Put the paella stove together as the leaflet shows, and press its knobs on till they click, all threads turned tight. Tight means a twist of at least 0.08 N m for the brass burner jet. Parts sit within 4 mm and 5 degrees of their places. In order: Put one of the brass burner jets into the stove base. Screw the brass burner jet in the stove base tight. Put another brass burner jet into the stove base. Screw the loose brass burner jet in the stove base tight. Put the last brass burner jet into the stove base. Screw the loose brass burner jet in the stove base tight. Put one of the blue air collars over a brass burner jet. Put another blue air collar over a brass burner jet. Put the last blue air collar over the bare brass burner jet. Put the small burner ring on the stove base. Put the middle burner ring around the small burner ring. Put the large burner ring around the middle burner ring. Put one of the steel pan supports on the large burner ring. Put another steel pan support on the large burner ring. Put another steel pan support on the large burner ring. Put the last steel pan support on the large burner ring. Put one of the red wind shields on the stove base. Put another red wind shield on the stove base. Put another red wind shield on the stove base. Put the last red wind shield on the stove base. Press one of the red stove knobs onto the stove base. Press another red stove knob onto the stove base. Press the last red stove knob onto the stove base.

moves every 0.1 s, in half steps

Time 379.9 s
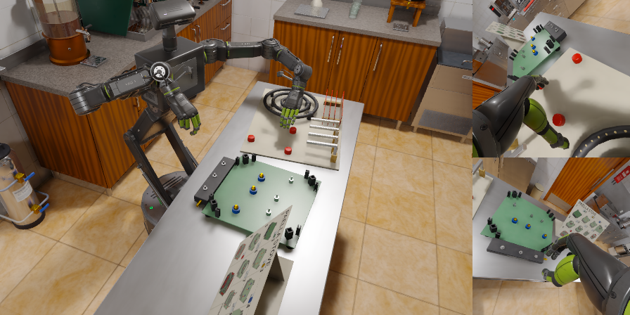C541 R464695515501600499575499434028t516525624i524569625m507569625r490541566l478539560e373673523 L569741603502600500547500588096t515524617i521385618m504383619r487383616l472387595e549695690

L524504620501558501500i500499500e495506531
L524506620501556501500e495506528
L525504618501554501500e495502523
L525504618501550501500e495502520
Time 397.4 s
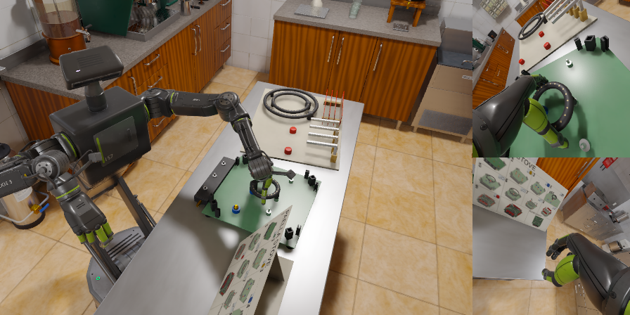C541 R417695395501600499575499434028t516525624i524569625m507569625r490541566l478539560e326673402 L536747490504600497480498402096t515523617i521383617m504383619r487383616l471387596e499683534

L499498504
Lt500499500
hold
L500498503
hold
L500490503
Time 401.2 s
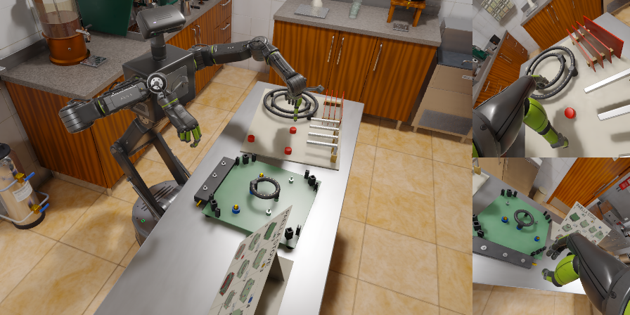C541 R465695497500600499580499440028t516525624i524569625m507569625r490541566l478539560e374674496 L576732603504600497489498401096t515522617i521384618m504384620r487383616l471387596e532674641

B499505501
B498508501
B496517502
B494526503
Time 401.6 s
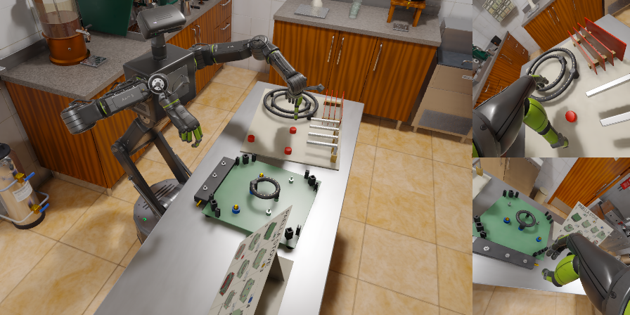C541 R467696500501600500580499441028t516525624i524569625m507569625r490541566l478539560e376674500 L577732606504600499489499401096t515522617i521384618m504384620r487383616l471387596e534674646

B492535504
B490542505
B489549505
B487554506
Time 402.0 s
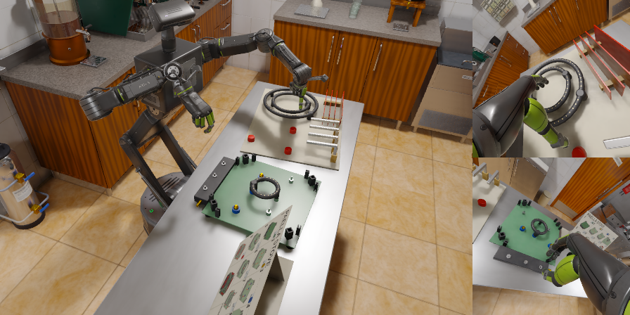C541 R477695521501600499581499442028t516525624i524569625m507569625r490541566l478539560e385673516 L586732628504600498491498400096t515522617i521384618m504384620r487383616l471387596e541674665

B486558506
B486562507
B485564507
B484566508
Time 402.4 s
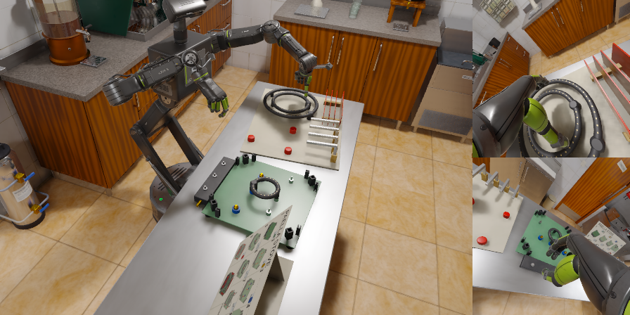C541 R489695547501600499583499444028t516525624i524569625m507569625r490541566l478539560e397673540 L596732657504600498493498400096t515522617i521384618m504384620r487383616l471387596e550674692

B484565508
B485565508
B486562507
B487557506
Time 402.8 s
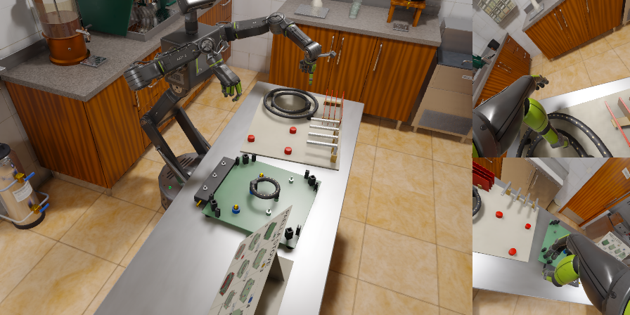C541 R502695576501600499584499446028t516525624i524569625m507569625r490541566l478539560e410674566 L606732688504600498495498400096t515522617i521384618m504384620r487383616l471387596e559674721

B487552506
B489547505
B491541504
B492533504
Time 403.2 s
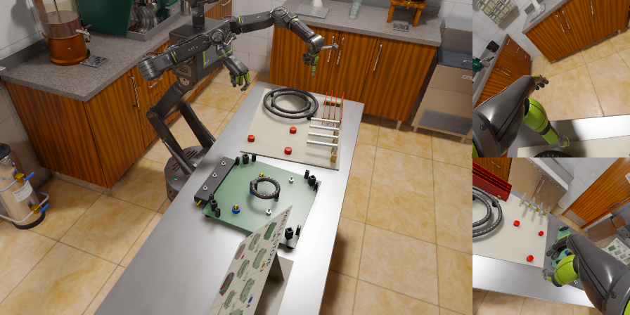C541 R510695595501600499585499447028t516525624i524569625m507569625r490541566l478539560e419674586 L613732709504600498496498400096t515522617i521384618m504384620r487383616l471387596e566674743

B494525503
B496516502
B499507501
hold
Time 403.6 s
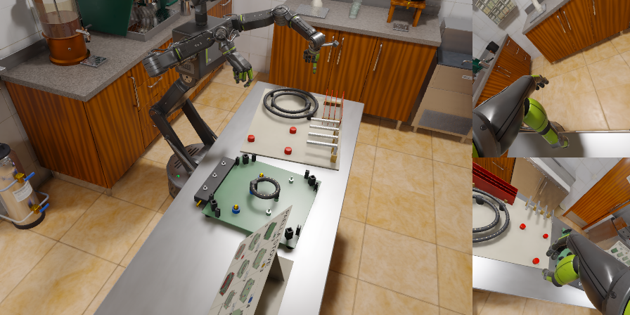C541 R513695601501600499585499447028t516525624i524569625m507569625r490541566l478539560e422674593 L615732715504600498497498400096t515522617i521384618m504384620r487383616l471387596e568674751

hold
hold
hold
hold
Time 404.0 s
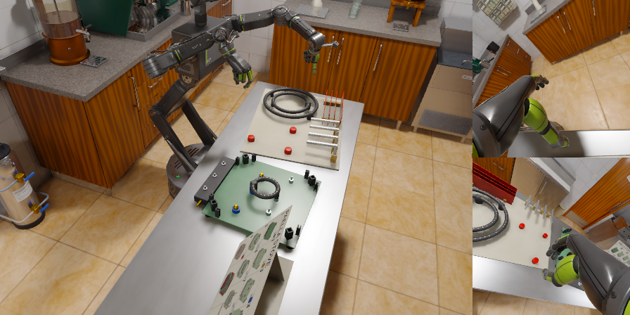C541 R513695600501600499585499447028t516525624i524569625m507569625r490541566l478539560e422674593 L615732714504600498497498400096t515522617i521384618m504384620r487383616l471387596e568674751

hold
hold
hold
L499498501
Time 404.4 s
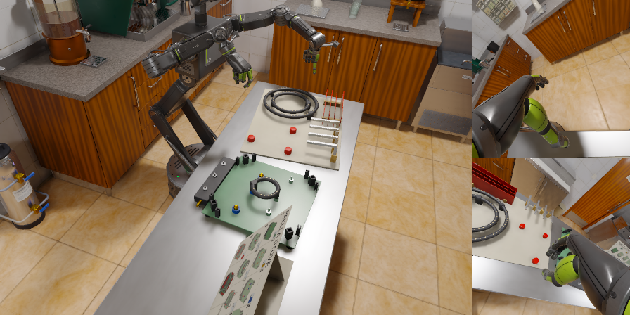C541 R513695600501600499585499447028t516525624i524569625m507569625r490541566l478539560e422674593 L615732715504600498497498400096t515522617i521384618m504384620r487383616l471387596e568674751

Lt500500501i500501501
Lt500497502i501504503m500502501r500516503l500502502
Lt500493504i502508505m501506504r500550498l502529511
Lt500491505i502509505m502509505r502570471l506564498
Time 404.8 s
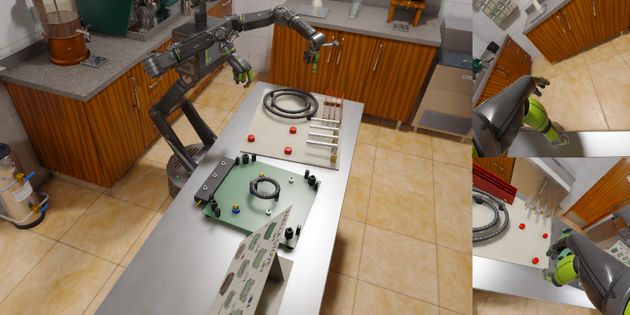C541 R513695601501600499585499447028t516525624i524569625m507569625r490541566l478539560e422674593 L615732715504600498497498400096t515518620i523389622m505387622r487419617l473405605e568674751

Lt500492504m502508504r503556453l507568467
Lt500496502r502525459l505541456
Lr501505481l502511469
Ll501500488
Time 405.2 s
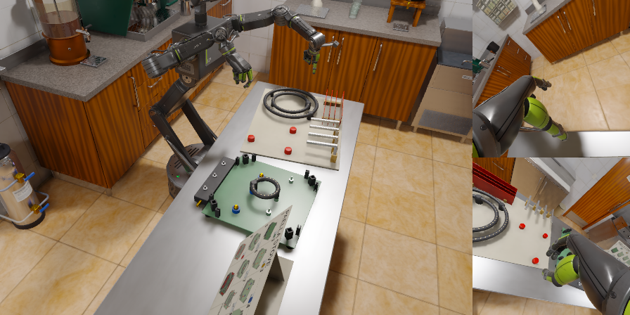C541 R513695600501600499585499447028t516525624i524569625m507569625r490541566l478539560e422674593 L615732715504600498497498400096t515512623i524394624m506394625r490460571l479462563e568674751

Rt499502500i500498500m500497500 Lt500496501i500504501m500504500r500500495l500499495
R513498512500506500500t500503500i500499500m500498500 L496500496500512500500t500488501i500512501m500513500r500500495
R534498525500514500500t499500500m500498500 L491500486500530500500i500513501m500513500l500500499
R559496540500526500500t500504499i500498500m500497499r500500499 L488502478500546500500t500488500i500512500m500513500
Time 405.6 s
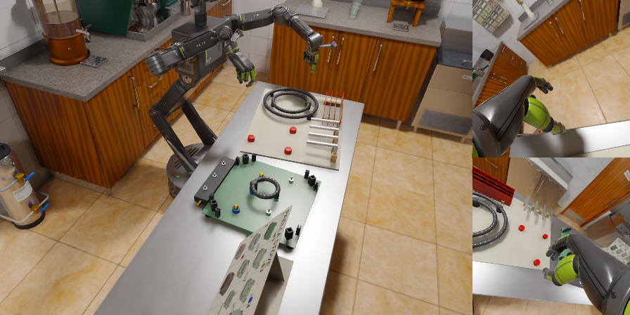C541 R518695603501600500581499441025t515527624i524567625m507566625r490541566l478539560e426671593 L614732712504600498482499402080t515501624i523407625m506406625r490460567l478461560e568673752

R577496552500538500500t500500501i500499500m500499500r500499500 L488502475500560500500t500490500i500511500m500512500
R589498560500548500500t500505499i500498499m500498499r500500499l500500499e622434534 L488502475500566500500t500488500i500511500m500512500
R593500565500556500500t500499501i500500501m500501501r500500501l501500500e635434552 L485502475499570501500t500486500i500511500m500512500e496484527
R595502566499560499500i500500501r500500501e643446568 L485502475501570501500t500488500i500512500m500512500e496486530
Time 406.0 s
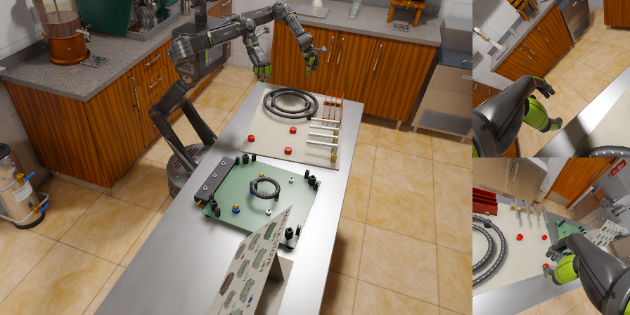C541 R537695616501600500554499416021t515529624i524566625m507565625r490540566l479539559e451658600 L611733706502600496437498422050t515486624i523421626m506421625r490460566l479461560e567670757

R593510565499564499500r500500501 L487500476500570500500t500490500i500512500m500512500e498490534
R592524560500568500500 L487502476500572500500t500491500i500512500m500511500e499496538
R588540559500568500500e636502600 L488502478500572500500t500491500i500506500m500505500e499500541
R575562552499566501500r500500499e620516601 L487502476500570500500t500501500i500501500m500501500e497504541
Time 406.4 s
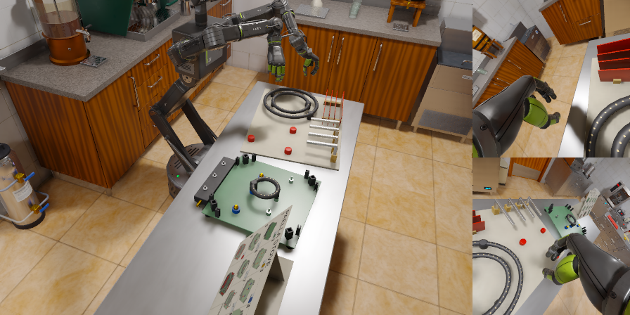C541 R557702628501600499507499400023t515528625i524566626m507566626r490540567l479539560e481653619 L609734700500600497406499465027t515475624i523433626m506433625r490460566l479461560e567669765

R560580541499564499500e607540591 L485500478500570500500t501494499i500505499m500504499r500500499l500500499
R542594529499560499500e588564567 L485498478500570500500t501499500i500502500m500501500l501500500
R524604518499556499500e572582547 L487498476500572500500t501490498i500505499m500504499r500499498l500500499
R516602510499550499500e557600527 L487500473501572499500t500499500i500499500m500499500r500499500l501500500
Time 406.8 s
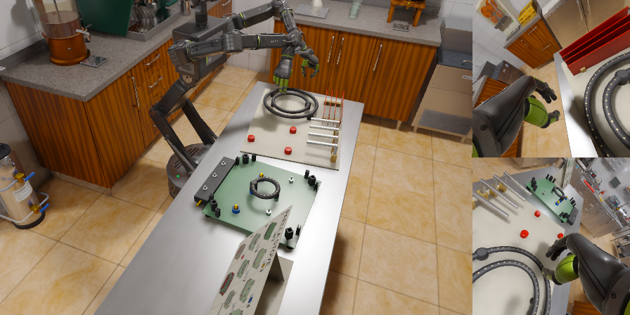C541 R566723634501600498463498407023t515528625i524566626m507566626r490540566l479539560e501666634 L606734696499600498402499518019t516470623i523437625m506435624r490460565l479461559e567671774

R513596507501540499500e547608517 L487502476501570499500t500496499i500502499m500502499
R507576504501526499500e530584512 L487500476500570500500t499503501i500498501m500499501r500500501l500500501
R500554503499514499500e516558507 L487500479500570500500
R497526503e506532503 L487500479499570499500t500502501
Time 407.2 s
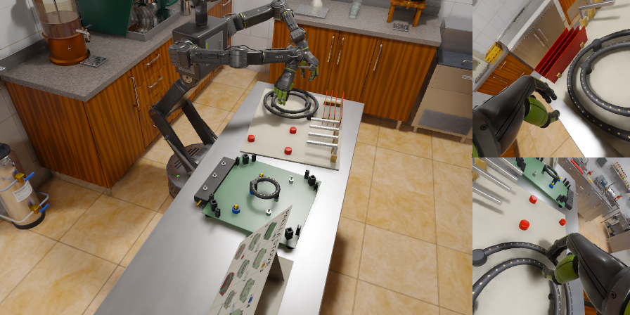C541 R568738635501600498447499415023t515528625i524566626m507566626r490540566l479539560e508683637 L604735691499600500424499565022t515472624i524435626m506434625r490460566l478461560e566674780

R497510500 L487500479499572499500i500499500
L487500476500572500500
L488500475500572500500
L488502475499572499500
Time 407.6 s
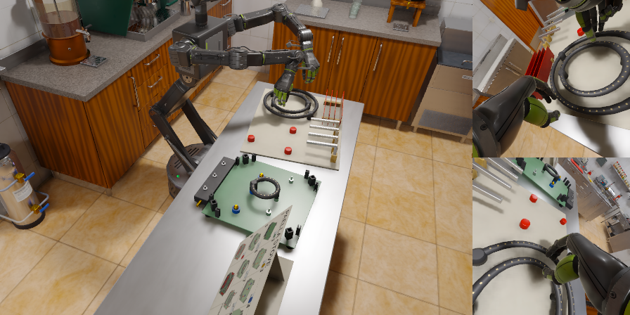C541 R568739635501600498448499415023t515528625i524566626m507566626r490540566l479539560e508685636 L602736686499600500468499595023t515472624i524434626m506434625r490460566l478461560e568680779

L485502475499572499500
L485502475500572497500e513528452
L484500473500572497500
L484500471499574499500
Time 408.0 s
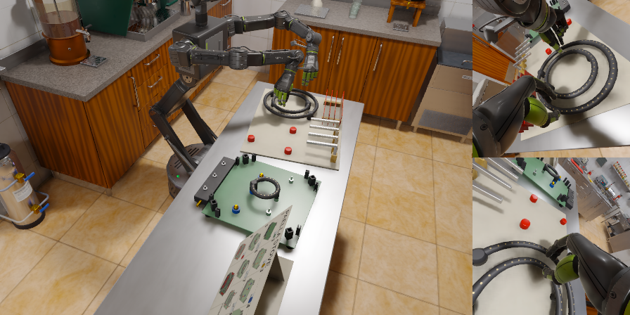C541 R568738635501600498448499415023t515528625i524566626m507566626r490540566l479539560e508685636 L599736680500600500520500598023t515472624i524434626m506434625r490460566l478461560e571687770

L484502471500572500500
L484502468501568499500
L484502468500564497500
L485510475499548499500
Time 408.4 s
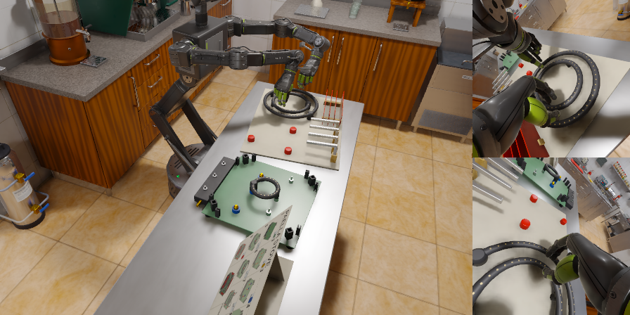C541 R568739635501600498448499415023t515528625i524566626m507566626r490540566l479539560e508685636 L597738673501600500564500577023t515472624i524434626m506434625r490460566l478461560e571692752

L488520486500526500500
L494516494501510499500e495504473
Le497500489
L497498500
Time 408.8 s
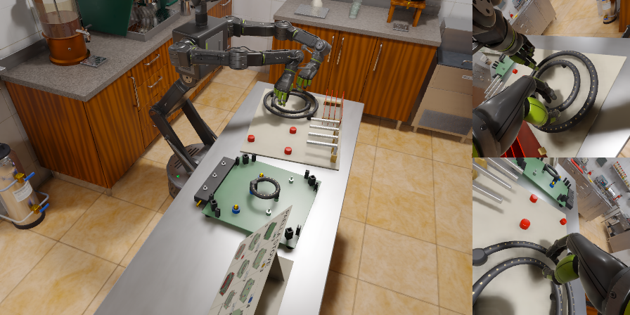C541 R568738635501600498448499415023t515528625i524566626m507566626r490540566l479539560e508685636 L596740672501600500570499572023t515472624i524434626m506434625r490460566l478461560e570693746

L496498499500500500500
hold
hold
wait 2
R494498500
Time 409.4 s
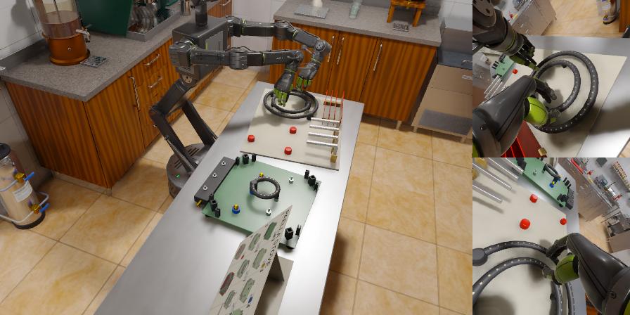C541 R568739635501600498448499415023t515528625i524566626m507566626r490540566l479539560e508685637 L596741672501600500570500572023t515472624i524434626m506434625r490460566l478461560e570693746

R493498499 L494496500
hold
hold
hold
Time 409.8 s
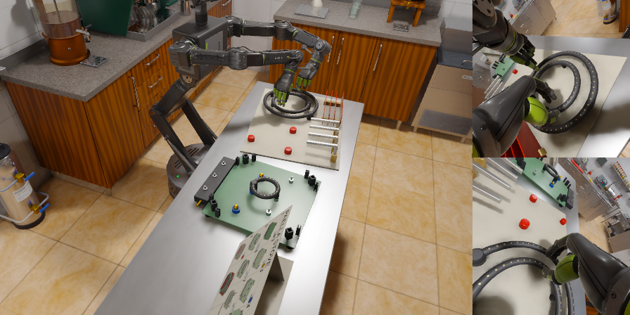C541 R568739635501600498448499415023t515528625i524566626m507566626r490540566l479539560e508685636 L596740672501600500570499572023t515472624i524434626m506434625r490460566l478461560e570693746

R496512496 L497512497
R496526493e500530494 L496528496
R496538493e504542496 L496538496
R496540496e501530499 L497538497
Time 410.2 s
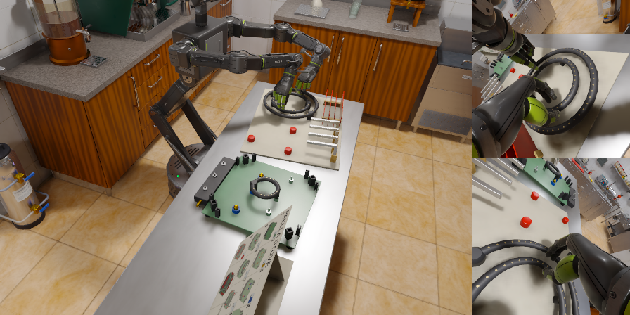C541 R568744634501600498448499415023t515528625i524566626m507566626r490540566l479539560e508690635 L596746672501600500570499572023t515472624i524434626m506434625r490460566l478461560e570696745

R496532499e501518501 L497532500499500501500
R497524500 L496524502
R497512500 L497510500
hold
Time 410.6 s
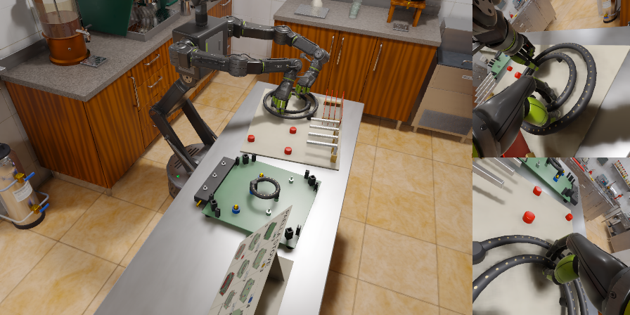C541 R568750634501600498448499415023t515528625i524566626m507566626r490540566l479539560e508693635 L596752671500600500570500572023t515472624i524434626m506434625r490460566l478461560e570699745

L496498499
hold
Rt500506500i500494500m500495500 Lt500495500i500506500m500505500
hold
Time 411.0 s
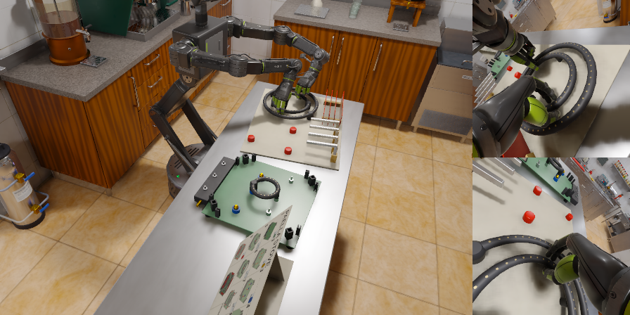C541 R568750634501600498448499415021t515529625i524565626m507564626r490540566l479539560e508693635 L596752671500600500570500571021t515471624i524435626m506435625r490460566l478461560e570699745

Ri500494500m500494500 Lt500495500i500506500m500505500
Rt500500499i500493500m500495500 Lt500499500i500502500m500501500
Ri500493499m500500499 Lt501492498i499505498m500504498r500500499l501500499
R496498499t500507498i500497498m500497498 Lt501484494i499509496m500508496r500500497l501500497
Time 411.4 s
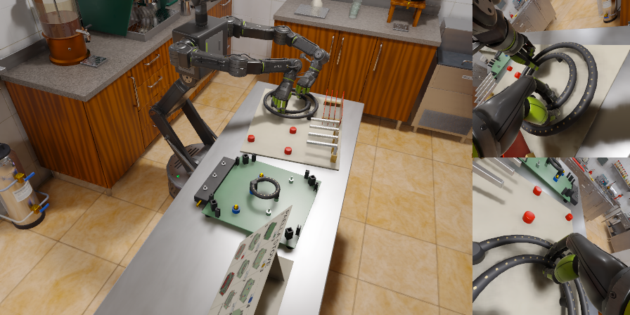C541 R568750634501600498448499415015t515528625i524557626m507559626r490540566l479539560e508693635 L596752671500600500570500572015t515469625i524439626m506439626r490460566l479461560e570699745

Rt501518496i499496498m499495498r500500498l500500498 Lt502478492i498511496m499510495
Rt502525493i498493497m499492497r500500497l500500497 Lr500500497l501500497
Rt503525492i498490497m499490496r500500497 Lm499510496r500500497l501500497
Ri498489496m500489495r500500497l501500497 Li498511496
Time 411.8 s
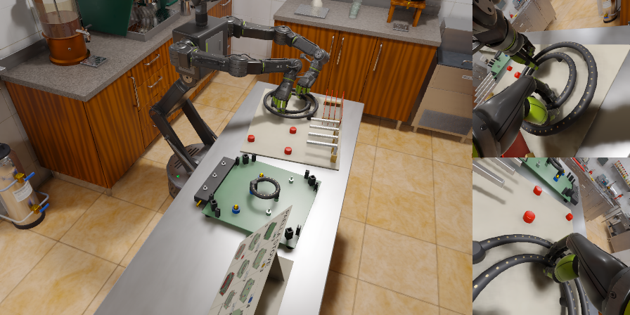C541 R568750634501600498448499415012t515532625i524558626m506560626r490540563l479539557e508693635 L596752671500600500570500571012t515467624i523440625m506439625r490460562l479461556e570699745

Rr500500497 Lr500500497l500500498
Rr500500497l501501498 Ll500500498
Rr500500497l500500498 Lr500499497l500500498
R496494499 L496494502
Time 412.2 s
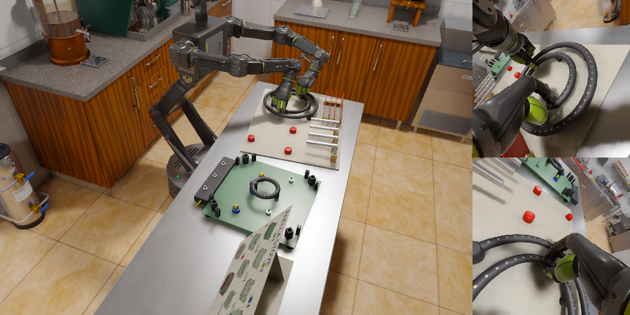C541 R568750634501600498448499415012t515532625i524558626m507559625r490540560l479540554e508693635 L596752671500600500570500571012t515467624i523440625m506439625r490460559l479461553e570699745

R496486499r500501497l500500498 L496484502r500499498l500499498
R496474499 L497470500
R496460499 L497458500
R496446499r499501499l500501499e501490501 L496448502r499499499l500499499e498470490
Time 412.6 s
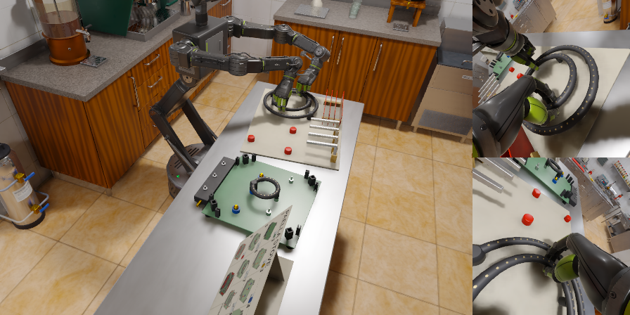C541 R568745634501600498448499415012t515532625i524558626m507559625r490541557l479539552e508690634 L596747671500600500570500571012t515467624i523440625m506439625r490459557l479460551e570697745

R496428499e500460508 L496428502
R496416496e495434514 L494414497
R494412477500494500500r500501499l500501499e489436503 L486414486501494499500
R493424458500484500500e481446488 L477424472501484499500
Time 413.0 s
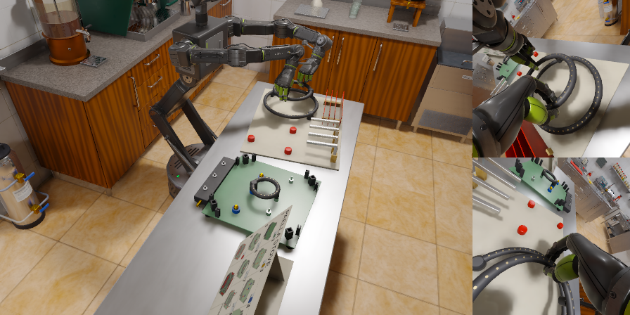C541 R568729632501600498449499414012t515532625i524558626m507559625r490542557l478541551e506679635 L595731670500600500569500573012t515467624i523440625m506439625r490458556l478459551e570688744

R500454439500472500500e475458476 L464454463500472500500
R507482429500464500500e472476468 L455482460500462500500
R511496433500458500500 L455496463500458500500
R516494440500458500500 L455496466500458500500
